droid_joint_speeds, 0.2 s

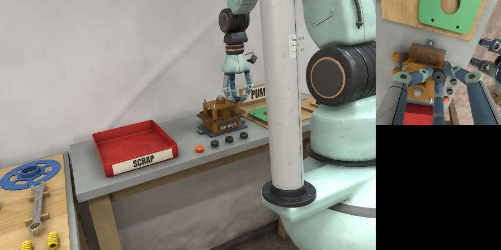R joints 0 12 120 0 41 -163, 385 0 110, -1 0 -100, -96 29 1, 23, tips 0 -20 147, 18 10 147, -16 10 147. Torso joints 280. Base. Camera -411 515 408, 86 -35 -38, -41 -91 -9

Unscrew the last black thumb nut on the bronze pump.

[0.00, -0.02, 0.03, 0.01, -0.03, 1.64, 0.77, 0.000, -0.020, 0.002, 0.014, 0.005, 0.001, -0.021, 0.011, 0.001, 0.000, 0.000, 0.000, 0.00]
